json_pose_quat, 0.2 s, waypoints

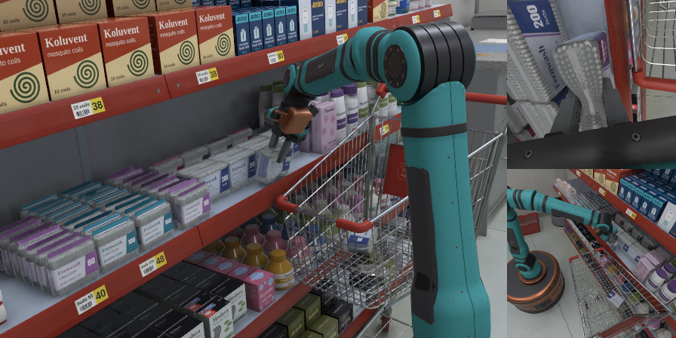R 753 179 904, 25 32 -92, -63 -66 -40, 25. Camera -689 404 1379, 94 -10 -33, -13 -99 -7
{"arm": {"position": [0.753, 0.179, 0.904], "rotation": [0.197, -0.910, 0.361, -0.060], "gripper": 0.025}}

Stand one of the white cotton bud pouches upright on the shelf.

{"arm": {"position": [0.754, 0.180, 0.895], "gripper": 0.024}}
